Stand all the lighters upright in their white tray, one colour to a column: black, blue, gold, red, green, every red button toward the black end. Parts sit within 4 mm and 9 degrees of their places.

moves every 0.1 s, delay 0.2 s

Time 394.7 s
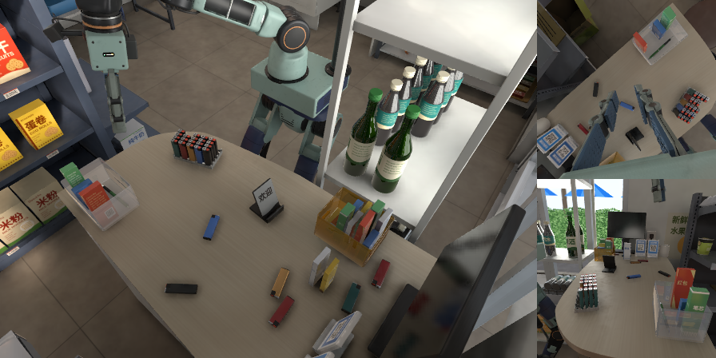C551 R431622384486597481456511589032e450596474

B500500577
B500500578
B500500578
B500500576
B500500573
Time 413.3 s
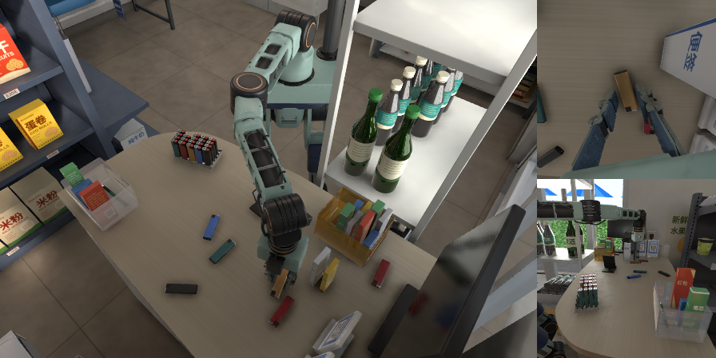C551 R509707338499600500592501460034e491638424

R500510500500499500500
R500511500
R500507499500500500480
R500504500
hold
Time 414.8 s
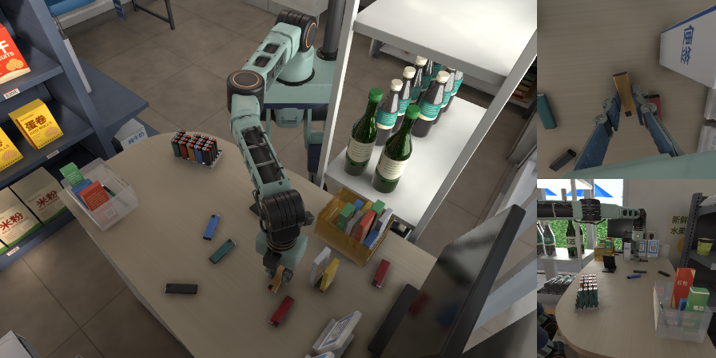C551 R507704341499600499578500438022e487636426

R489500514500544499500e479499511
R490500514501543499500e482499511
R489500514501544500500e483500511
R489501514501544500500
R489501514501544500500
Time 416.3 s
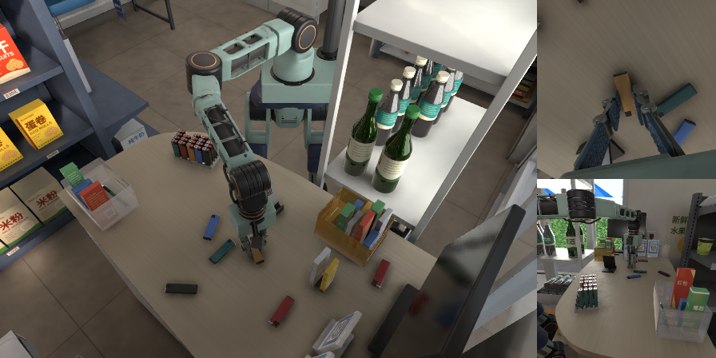C551 R493710360499600500409499459022e463635443

hold
hold
hold
hold
R500491500500500500497
R500480500500501500500
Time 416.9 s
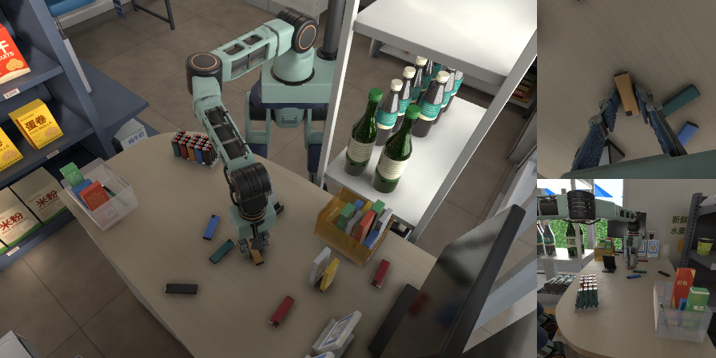C551 R493711360499600499409499459033e463636443

R500466500500502499500e500486502
R500457500500504499500e500482504
R501452500499506498500e501477503
R503452500499508498500e503478501
R511454499499512497500e505480500
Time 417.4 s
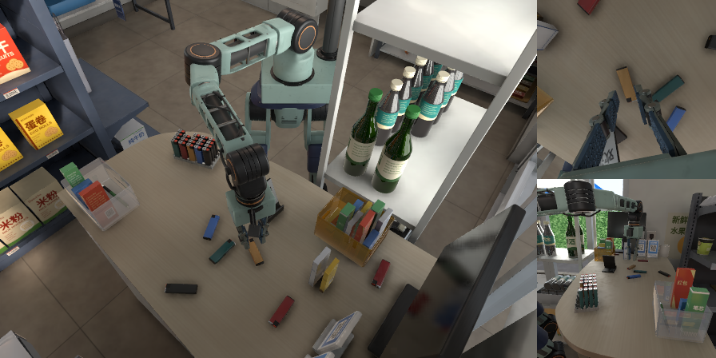C551 R493692361501600498406500465030e463626444

R521460498499515495500e507482499
R530466497499518494500e509484497
R536471497499520494500e510487496
R541476496498521494500e510489495
R544480495498520494500e512490493
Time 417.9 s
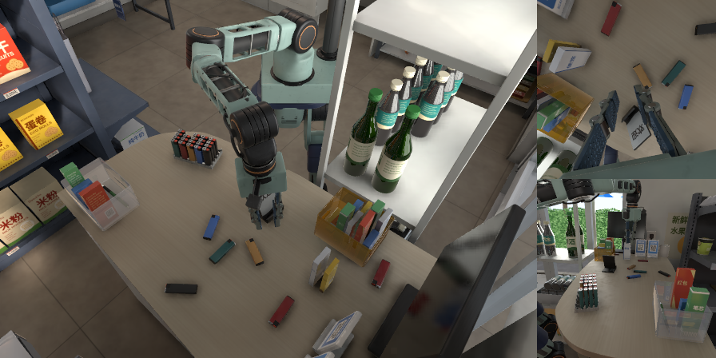C551 R505671359508599494400508494030e466617443

R544485493498518495500e515491491
R545488491498517495500e518493488
R545490489499515495500e520495488
R545492487499513495500e524495486
R544495485499510497500e528496485
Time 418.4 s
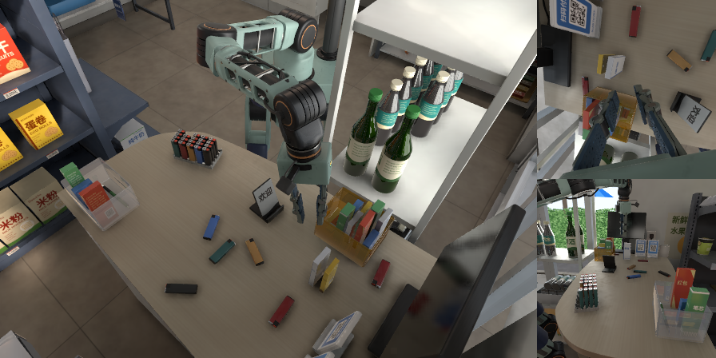C551 R530662355515598486405518527030e476612438

R545497484499509497500e531499483
R545499482498508497500e533500483
R544503482499507498500e536503484
R543509483500507499500e539507484
R540517483501506499500
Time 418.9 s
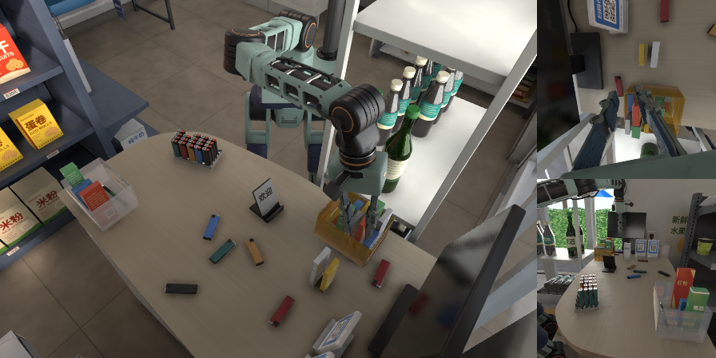C551 R555661345517597482413523543030e494612428

R529529485503504500500
R518539489505503500500
R509547492505501501500
R504548495504500501500e515527491
R502546497504500501500e512527494
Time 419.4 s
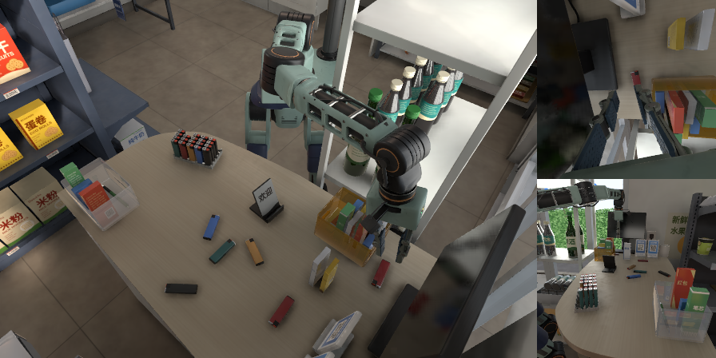C551 R569678338516598489416519551030e514621421

R501542498503500501500e509524496
R500529499502500501500
R500515500
R500505500
hold
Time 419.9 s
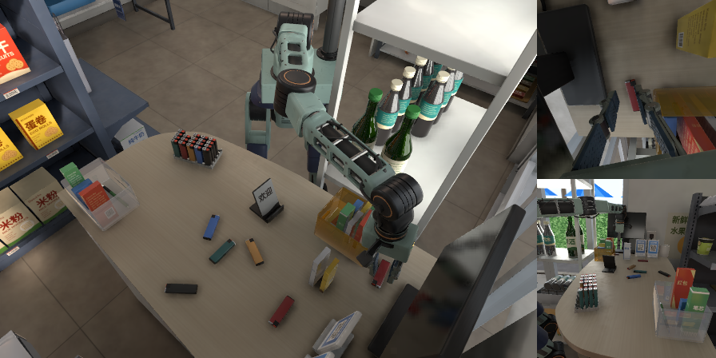C551 R569696337515599494416515552030e519632419

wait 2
R500500500
R500502500
R500505501
R501506501501499500500
R501506501
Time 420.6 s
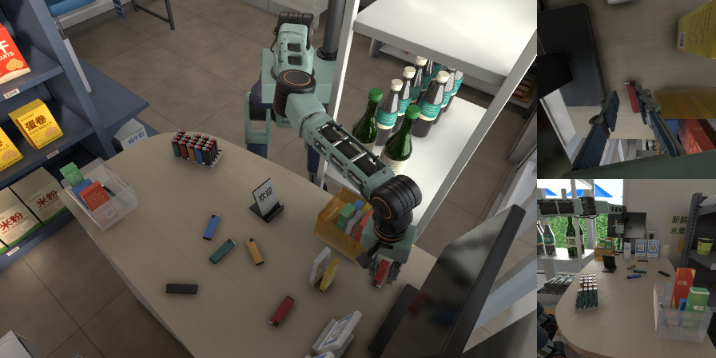C551 R569698337515599494416516552030e518632419

R501505501
R500505500
R500505499
R500506500
R500506500
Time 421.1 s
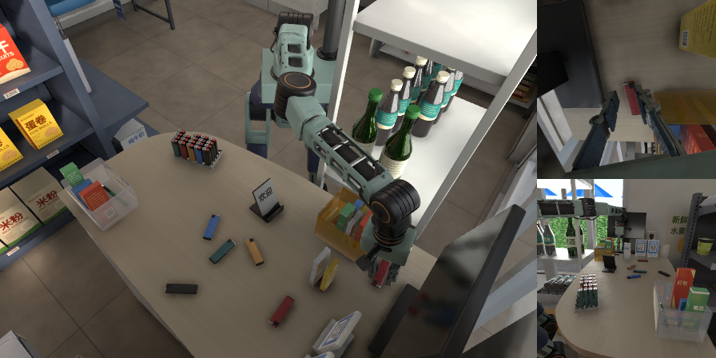C551 R570701337515599495415515551030e519634419

R500506500
R500505500
R500505500
R500506500
R500506500
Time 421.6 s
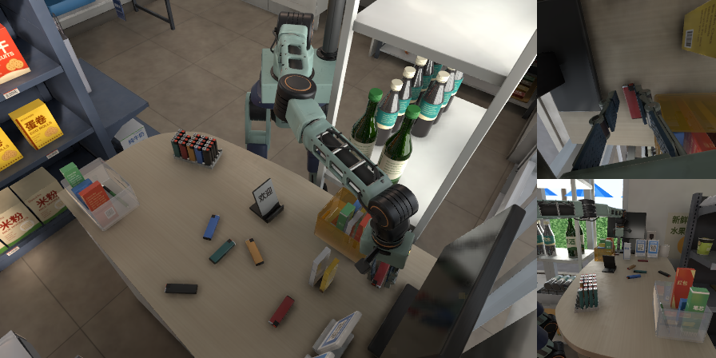C551 R570704337515599495415515551030e519635418

R500506500
R500505500
R500506500
R500506500
R500505500
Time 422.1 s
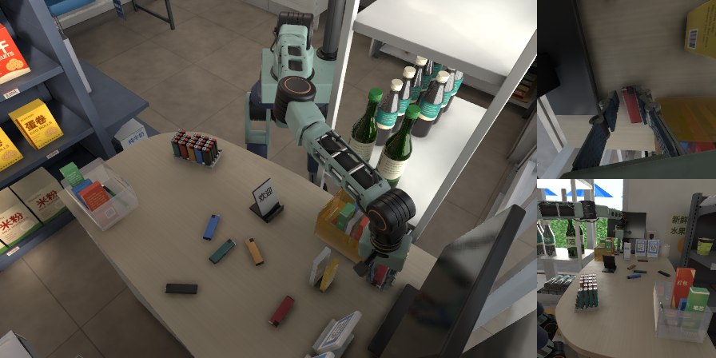C551 R570707337515599495415515551030e519637418

R500505500
R500506500
R500506500
R500500500
hold
